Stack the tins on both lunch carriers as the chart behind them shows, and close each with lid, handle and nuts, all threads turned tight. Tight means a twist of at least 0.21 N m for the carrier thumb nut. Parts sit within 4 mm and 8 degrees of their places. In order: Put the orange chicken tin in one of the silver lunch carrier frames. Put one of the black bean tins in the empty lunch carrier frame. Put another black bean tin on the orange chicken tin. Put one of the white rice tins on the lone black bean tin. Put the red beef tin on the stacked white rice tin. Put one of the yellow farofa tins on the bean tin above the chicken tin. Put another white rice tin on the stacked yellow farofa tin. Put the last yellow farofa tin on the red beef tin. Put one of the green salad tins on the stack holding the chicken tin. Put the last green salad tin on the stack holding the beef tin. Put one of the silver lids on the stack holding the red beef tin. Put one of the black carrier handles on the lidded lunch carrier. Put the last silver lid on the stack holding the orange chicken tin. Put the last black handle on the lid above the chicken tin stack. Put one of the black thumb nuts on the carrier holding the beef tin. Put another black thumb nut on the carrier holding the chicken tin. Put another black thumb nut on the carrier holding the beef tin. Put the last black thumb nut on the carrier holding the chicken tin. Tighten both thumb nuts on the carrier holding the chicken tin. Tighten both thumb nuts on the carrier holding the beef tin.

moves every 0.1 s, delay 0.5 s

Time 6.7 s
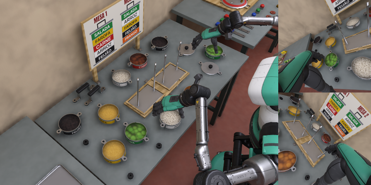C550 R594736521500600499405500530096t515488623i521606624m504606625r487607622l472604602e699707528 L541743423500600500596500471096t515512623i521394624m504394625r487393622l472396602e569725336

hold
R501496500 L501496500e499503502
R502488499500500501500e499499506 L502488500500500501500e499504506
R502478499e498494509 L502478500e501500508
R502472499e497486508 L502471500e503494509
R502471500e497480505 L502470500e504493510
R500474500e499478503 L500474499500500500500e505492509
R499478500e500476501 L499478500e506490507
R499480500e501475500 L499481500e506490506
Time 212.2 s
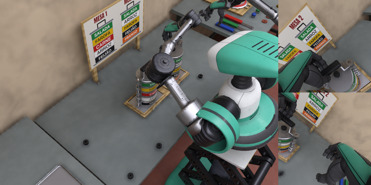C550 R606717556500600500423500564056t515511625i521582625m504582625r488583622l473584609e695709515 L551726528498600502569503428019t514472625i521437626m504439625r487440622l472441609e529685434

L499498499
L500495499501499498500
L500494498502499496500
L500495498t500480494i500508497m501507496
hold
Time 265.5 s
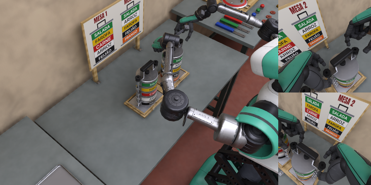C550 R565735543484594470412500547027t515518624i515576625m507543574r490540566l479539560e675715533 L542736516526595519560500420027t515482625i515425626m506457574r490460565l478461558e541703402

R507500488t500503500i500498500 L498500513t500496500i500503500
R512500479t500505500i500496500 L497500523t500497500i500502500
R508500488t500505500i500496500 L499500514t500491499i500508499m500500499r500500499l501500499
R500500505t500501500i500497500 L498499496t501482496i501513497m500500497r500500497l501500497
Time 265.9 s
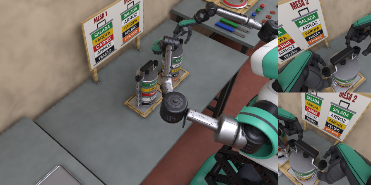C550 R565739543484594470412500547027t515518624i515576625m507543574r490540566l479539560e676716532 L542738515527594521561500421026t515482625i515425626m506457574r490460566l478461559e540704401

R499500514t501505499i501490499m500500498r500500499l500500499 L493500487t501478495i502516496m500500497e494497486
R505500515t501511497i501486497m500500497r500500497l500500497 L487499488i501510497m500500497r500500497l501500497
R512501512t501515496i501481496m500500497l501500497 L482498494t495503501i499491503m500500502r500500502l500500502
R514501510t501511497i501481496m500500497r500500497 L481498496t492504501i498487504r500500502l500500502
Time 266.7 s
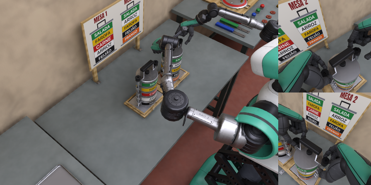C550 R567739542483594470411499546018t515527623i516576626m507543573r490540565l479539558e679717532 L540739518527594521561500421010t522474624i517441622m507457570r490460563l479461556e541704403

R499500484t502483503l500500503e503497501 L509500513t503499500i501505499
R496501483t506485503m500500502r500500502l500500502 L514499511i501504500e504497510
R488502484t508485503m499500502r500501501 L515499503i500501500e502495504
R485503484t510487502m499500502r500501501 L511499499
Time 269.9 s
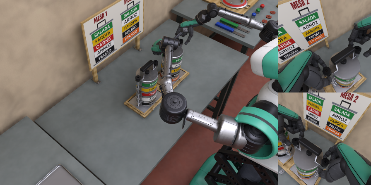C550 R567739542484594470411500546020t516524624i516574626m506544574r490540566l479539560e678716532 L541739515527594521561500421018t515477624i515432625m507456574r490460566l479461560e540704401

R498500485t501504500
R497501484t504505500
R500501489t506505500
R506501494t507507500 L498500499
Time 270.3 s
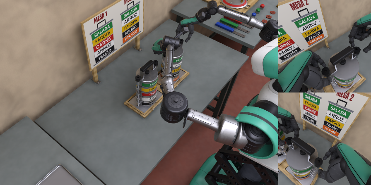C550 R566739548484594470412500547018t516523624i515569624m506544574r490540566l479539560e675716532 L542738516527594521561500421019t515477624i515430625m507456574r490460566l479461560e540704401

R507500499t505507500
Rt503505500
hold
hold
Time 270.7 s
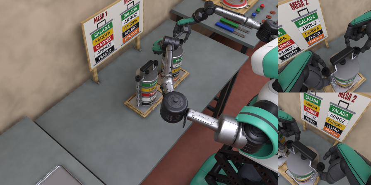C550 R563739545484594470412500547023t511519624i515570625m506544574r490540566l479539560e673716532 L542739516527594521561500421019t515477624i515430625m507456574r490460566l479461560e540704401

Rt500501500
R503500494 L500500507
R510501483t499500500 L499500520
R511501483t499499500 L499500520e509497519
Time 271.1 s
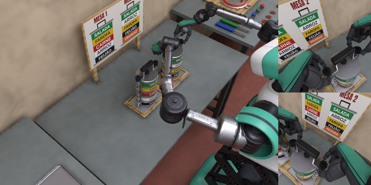C550 R565739543484594470412500547017t517525624i515570625m506544574r490540566l479539560e676716532 L541739515527594521561500421019t515477624i515430625m507456574r490460566l479461560e540704401

R504501497t498498500 L499500505
R499501511 L495500490t500492499
R501501516t499498500i500493499 L490500486t499491499
R509501515 L485500491t497493499
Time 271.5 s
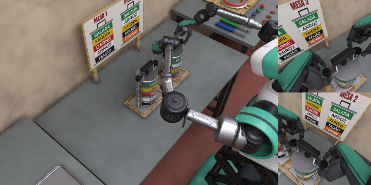C550 R565739542484594470412500547016t517526625i515570625m506544574r490540566l479539560e676716532 L541739517527594521561500421020t515477625i515430625m507456574r490460566l479461560e541704402

R516501510i500494499 L482499498t496492498
R505501511i500492499 L491499492t495489498
R480501517i500488499e477497499 L511500476t497486498
R470500514i500490499 L520500474t500489498
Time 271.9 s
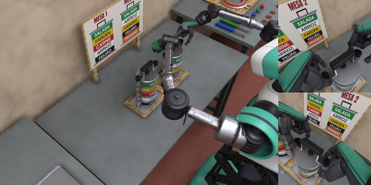C550 R567739541484594470411500546019t515524625i516573626m506544574r490540566l479539560e678717533 L541739519527594521561500421022t518480625i515430625m507456574r490460566l479461560e542704405

R483499500i500499500 L513500491t501500500
R497500488i500504500 L508500508t501504501i500502500
R498500484t504505499 L512500514t501506501
R492500486 L516500509i501504500
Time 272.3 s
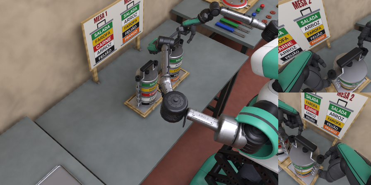C550 R569740546484594470412500547019t515523625i515571625m506544574r490540566l479539560e681717532 L537739515527594521561500421019t513476624i515430625m507456574r490460566l479461560e541704402

R485500490t507506499 L517500501i501506500
R495500488 L507500506i501507500
R518499482t506512499 L487500522i501508499e509499522
R529500486t502509499 L479500525i501506499e510501523
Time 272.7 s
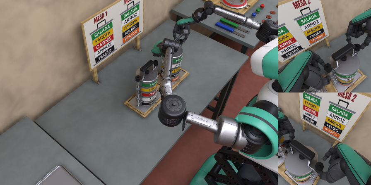C550 R563740546484594470412500547021t511520624i515568625m506544574r490540566l479539560e673716532 L542739513526594521562500421018t514474624i514426625m507456574r490460566l479461560e539704398

R518500500t499500500 L487499509i500499500e503501506
R504499512t497497501 L493499492e496499491
R503500516 L489500486t499494500i499497500
R509500515i498495500 L485500490
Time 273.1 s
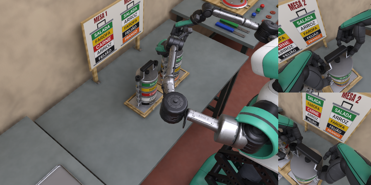C550 R561740541484594470412500547019t517522624i515570625m506544575r490540566l479539560e671716532 L546739516527594521561500421019t515477624i515430626m507456574r490460566l479461560e540704401

R516500511i499493499 L483499497t496493499
R505501512i500490499 L493499493t495490499
R481501518i501488498e477498499 L511500477t497487498
R470500514i501490499e467496499 L520500474t499489498
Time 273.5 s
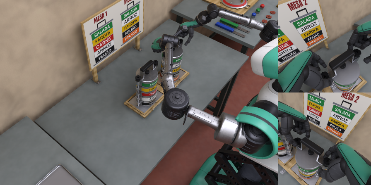C550 R567740540484594470411500546020t516524624i516574626m506544574r490540566l479539560e678717533 L541739519527594521561500421022t518480625i515431626m507456574r490460566l479461560e542704405

R482499499i500499500 L513500490t501498499
R496500487i500503501 L508500507t502503501
R498501484 L511500513t502505501i501505500
R492501486t506504500 L516500509i502505500
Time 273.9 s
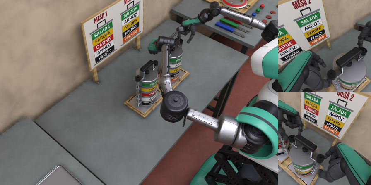C550 R569740546484594470412500547019t515523625i515571626m506544574r490540566l479539560e681717532 L537739516527594521561500421021t513478625i515430625m507456574r490460566l479461560e541704402

R485500490t507506500 L518501502i502507499
R495500488t507508499 L508500506i501508499
R519499482t505511499 L488500523i501509499
R530500486t502509498 L479499525i500507499
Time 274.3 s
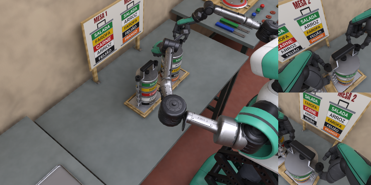C550 R563739546484594470412500547021t510520625i515569626m506544574r490540566l479539560e673716532 L542739513526594521562500421018t514474624i514426626m507456574r490460566l479461560e539704398

R518500500t499500500 L488500509i499500500
R504500512t497497500 L493499491i499497500e496496491
R502500516i499496499 L489500486t499496499
R509500515 L484499491t496496499
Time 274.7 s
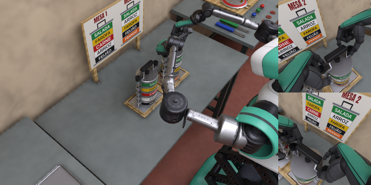C550 R561740541484594470412500547019t517523625i515570626m506544574r490540566l479539560e671716532 L546739516527594521561500421019t515477624i515430625m507456574r490460566l479461560e540703401

R516501511i498494498 L483500498t495494499
R506501512i499491498 L493499493t495491499
R481501518i500487498 L512500477t497488499
R470500514i501490498 L520500474t500490499
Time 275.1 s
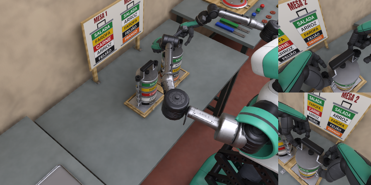C550 R567740540484594470411500546019t516525624i516574626m506544574r490540566l479539560e678717532 L541739518527594521561500421021t519480625i515431625m507456574r490460566l479461560e542704405

R482499499i501498500 L513500490t501499500
R496499488i500502501 L508500507t502503500
R498500484i500503501 L512499514
R499500486t506503501e502497501 L510499512i501504500
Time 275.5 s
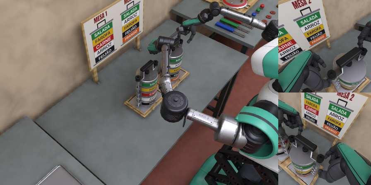C550 R569740546484594470412500547019t515524624i514572625m506544574r490540566l479539560e681717532 L537739516527594521561500421020t513478624i515430625m507456574r490460566l479461560e541704402

R505500491t507505500 L499500508i502507500e503498508
R508499497t507506500 L492500504
R506499500t504505500 L493499501i501505500
Rt499500500 Li499500500
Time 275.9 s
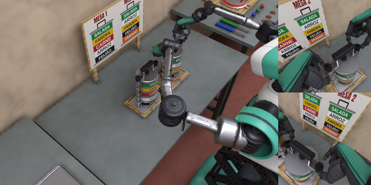C550 R563739546484594470412500547021t510521624i515569625m506544574r490540566l479539560e673717532 L542739512526594521562500421019t514475624i514426625m507456574r490460566l479461560e539704398

L500500500i499498500
hold
R501500497t499499500 L500500502
R507501488t499499500 L499500513i500499500
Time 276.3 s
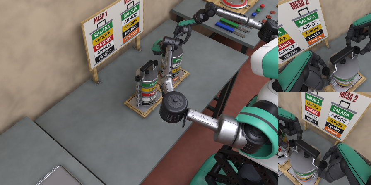C550 R565739543484594470412500547017t517525624i515570625m506544574r490540566l479539560e676716532 L541739515527594521561500421017t515476624i516432625m507456574r490460566l479461560e540703401

R511501480 L499501522
R507501489 L500501513t501499500
R501501505 L498501497t501493500
R500501515i500493499 L492500488t500492500
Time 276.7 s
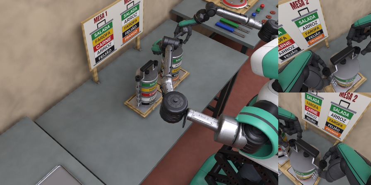C550 R565740543484594470412500547018t516524624i515570625m506544574r490540566l479539560e676716532 L541739516527594521561500421018t515476624i515430626m507456574r490460566l479461560e540704401

R505500517i499493499 L487500488t498493500
R513500513i499492499 L483499494t496493499
R514500510i499490499 L485499497t495491498
R494501514i500487499 L500500485t495488498
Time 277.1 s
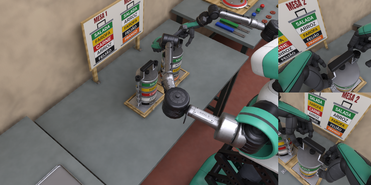C550 R567740539483594470411499546021t515523624i516575626m506544574r490540566l479539560e679716532 L541739520527594521561500421024t516482625i515430626m507456574r490460566l479461560e543704407

R472501518i501487498 L517500473t498486498e490496470
R473500507i501495499 L518500481t500493499
R490499493i500503500 L509500500t501502500
R499499485t502503500i500505501 L509500512t502505500i501504499
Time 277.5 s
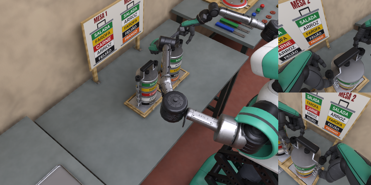C550 R569740544484594470412499547022t515523624i514577626m506544574r490540566l479539560e680716532 L537739517527594521561500421027t517485626i515430626m507456574r490460566l479461560e541705403

R496500485t505504500 L514500512t501505501i501505500
R488499488t506504500 L517500506i501505499
R487499490t507506500 L514500502i501507499
R505499485t507509499e511497501 L497500514i501508499
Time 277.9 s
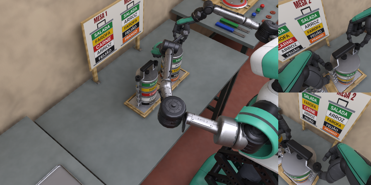C550 R563740548485594470412501547019t512520624i515565624m506544574r490540566l479539560e673717532 L541739511527594522562501421015t514471624i514426626m507456574r490460566l479461560e539704396

R527499482t504511499 L481500527
R526499492t500505499 L482499518i500502500
R510500507t498499500 L492499499i500498500
R502500515t497497500 L491499487t500496499
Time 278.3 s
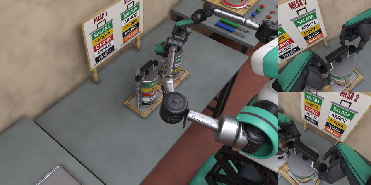C550 R561740543484594470412500547026t513516625i515569625m506544575r490540566l479539560e672717532 L546739515526594521562500421021t515477625i515426626m507456574r490460566l479461560e540704400

R505500517 L486500487t498496499i500498500
R513500513i499495499 L483499494t496495499
R514500510i499492498 L485499498t494492498e499498497
R494500514i499489498 L502499486t495489498e494497483
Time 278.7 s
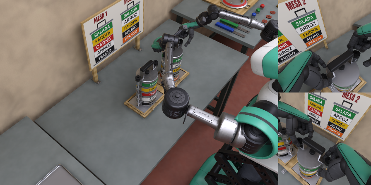C550 R567740538484594470411499546017t518527624i516573626m506544575r490540566l479539560e679716532 L542739521527594520561500421021t516480625i515432625m507456574r490460566l479461560e543704407

R472500518i500487498 L517500472t498487498e490496471
R474499508i500495500 L518500480t500493499
R490499493i500501501 L509499500t502501500
R499500485i500503501 L510500512t502504501i500504500
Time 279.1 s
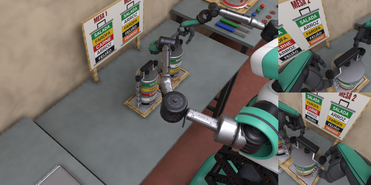C550 R569740544484594470412500547022t515524624i515578626m506544575r490540566l479539560e680716532 L537739517527594521561500421027t516485625i516430625m507456574r490460566l479461560e541705403

R496500485t505503500 L514499513i501504500
R488500488t507504501i500501500 L517500506i501506500
R487499489 L514500499i501507499
R506499484t507509500 L498500500i500507499
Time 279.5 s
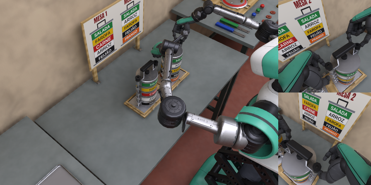C550 R563740548484594470412500547020t512521624i515567625m506544574r490540566l479539560e673716532 L541739511526594522562501421017t513473623i515426626m507456574r490460566l479461560e539704396

R527499481t505511499 L481500504i500506499
R526500492t501505499 L480500505
R509499506t498499500 L490499501
R501500515 Li500500499
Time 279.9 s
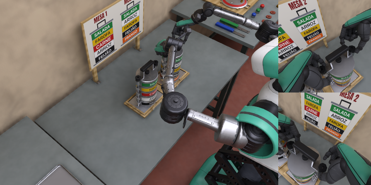C550 R561740544484594470412500547026t513516625i515570625m506544574r490540566l479539560e672716532 L546739515527594521561500421020t515477624i515428626m507456574r490460566l479461560e540704400

R505500516t498498500i500496499 Li500498500
R513500513i499496499 Li500497500
R514500510t499499500
R494499513i499493499e490496500
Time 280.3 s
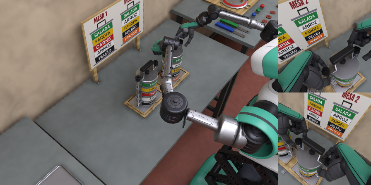C550 R567740539484594470411499547018t518526624i515574626m506544574r490540566l479539560e679717532 L541739516527594521561500421018t515477624i515433625m507456574r490460566l479461560e540704401

R473499517i500492499
R474499508i501497500
R490501494i501501501
R498500485i500502500
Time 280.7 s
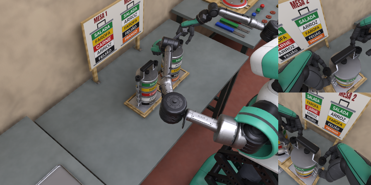C550 R569740544484594470412500547020t516524625i515575626m506544574r490540566l479539560e679717532 L541739515527594521561500421018t515477624i515431625m507456574r490460566l479461560e540704401

R497501484t505505500
R500501488t507505500
R506501494t508506499
R507500499t507507499
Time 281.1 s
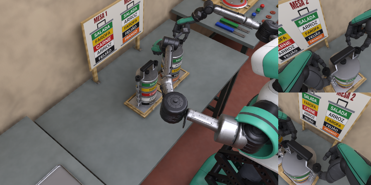C550 R563740548484594470412500547022t512519625i515568625m506544574r490540566l479539560e673716532 L541739516527594521561500421019t515477624i515430625m507456574r490460566l479461560e541704401

hold
Rt502504499
hold
Rt500502500
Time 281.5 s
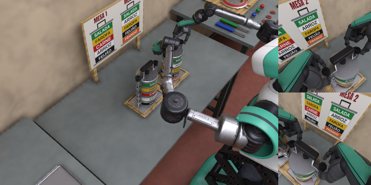C550 R564740543484594470412500547021t513521625i515570625m506544574r490540566l479539560e674716532 L541739516527594521561500421019t515477624i515430625m507456574r490460566l479461560e541704401

R503500493t499502500 L499500507
R510501482t498501500 L499500520
R510501483t498499500 L500500520
R504501498t498498500i500498500 L500500505
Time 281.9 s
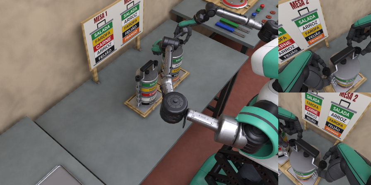C550 R565740543484594470412500547017t518525624i515570625m506544574r490540566l479539560e676716532 L541739516527594521561500421019t515477624i515430625m507456574r490460566l479461560e540704401

R500501511t498498501 L495501491t501491499
R502501516i500494500 L490500486t501491499e493499484
R509501515t500499500i500494499e506497500 L485500491t498492499e495498490
R515501510i499493499 L482499498t496491499
R504500511i499491499 L490499493t495489499
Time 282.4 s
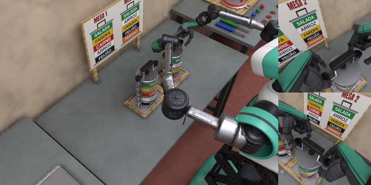C550 R567740538483594470412499547019t516526624i515575626m506544574r490540566l479539560e679717532 L541739521527594520561500421026t514484625i515430625m507456574r490460566l479461560e543704407

R480501517i500488499 L510500476t496484498
R469500514i501491499 L520501474t499486498
R482500500i501500500 L513500491t500499499
R497499488i500504500 L508499508t501505500i500502500
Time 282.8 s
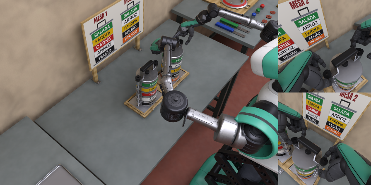C550 R568740543484594470411500546021t515524625i515575626m506544574r490540566l479539560e679717532 L539740517527594521561500421024t519482625i515430625m507456574r490460566l479461560e541704403

R499500484t504505500 L512499514t501507501i500504500
R492500486 L516500509i501504500
R485500490t506505500 L517500501i501506500
R495500488t507508499i500501500 L507500506e503497506
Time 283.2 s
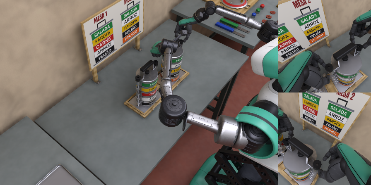C550 R564741548484594469411500547019t514521624i515566625m506544574r490540566l479539560e673716532 L541740511526594521562501421014t514471624i515428625m507456574r490460566l479461560e539704396

R519500482t506512499 L487500523i501507499e510498523
R529500486t503510499 L479500525i501506499
R518499500t499501500 L487500508i500499500
R505500511t497497500 L493499491
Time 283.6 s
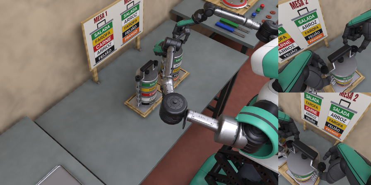C550 R562740544484594470412500547023t511519625i515569625m506544575r490540566l479539560e673717532 L544739514526594521562500421020t515476624i514426626m507456574r490460566l479461560e540704400

R503500516i499495499 L489499486t499495499
R509500516 L485499491
R516500512i498493499 L482499498t495494499
R506500513i499490499 L492499493t495491499
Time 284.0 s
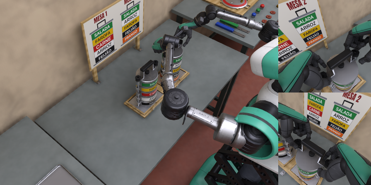C550 R566740538484594470412499547016t518527624i515571625m506544575r490540566l479539560e678717532 L542740520527594521561500421020t515479625i516432625m507456574r490460566l479461560e543704406

R482501519i500486499 L511500477t496487499
R471500514i501488499e468497499 L521500474t499488499e491496474
R482499499i500498500 L513500490t501498500
R496499488i500503500 L508500507t502503500
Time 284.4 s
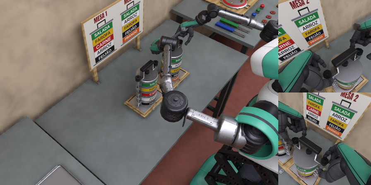C550 R567740542484594470411500546021t515524624i516577626m506544574r490540566l479539560e679717532 L539740517527594521561500421025t518483625i515430625m507456574r490460566l479461560e541704403

R499500484i500504500 L512500513i500505499
R493500485t507502501i500503500 L517500509t501503500i501505499
R485500488t509502501 L517500501
R494501485t511503501 L506500505
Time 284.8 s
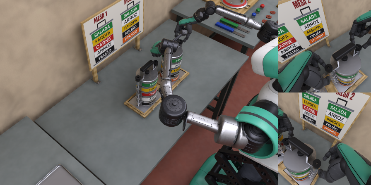C550 R564741548484594469411500547016t515524624i515566625m506544574r490540566l479539560e673717532 L540739511526594521562501421017t513473624i515427626m507456574r490460566l479461560e539704396

R517503477t513506500 L485499522i500500501
R526504481t515508500 L478500526
R516501500t502503500 L486500509i499499500
R504500512t496499500 L493499492i500499500e496497490
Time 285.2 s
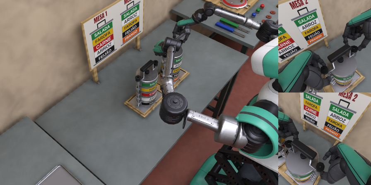C550 R563740545484594470412500547020t508522624i515569625m506544575r490540566l479539560e673716532 L545740515526594521561500421019t515476624i515428625m507456574r490460566l479461560e540704400

R503500517 L489499486t499495500
R510500517 L484499490t496496500
R516500511i498496499 L482500498t495494499
R509500507t499500500i498493499 L492500493t494491499
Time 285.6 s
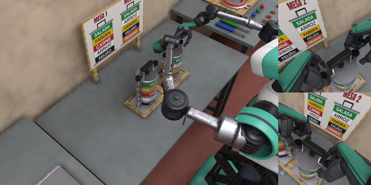C550 R566740538484594470412500547018t520524624i515570625m506544575r490540566l479539560e678717532 L542740520527594521561499421021t515479625i515430626m507456574r490460566l479461560e543705406

R492501503i498490499 L512500477
R483501499i499489499 L522499474t501500500
R488500498i500490499 L515499490
Ri500499500 L508500508
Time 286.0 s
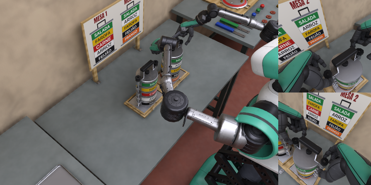C550 R567740542484594470411500546021t516524624i516576626m506544574r490540566l479539560e679717532 L539739517527594521561500421025t519482625i515430626m507456574r490460566l479461560e541704403

R500500501i500502500 L510500514i500505499
Ri500503500 L509500512t500501500
L500499508i501505499
L492499504i501504499e502496505
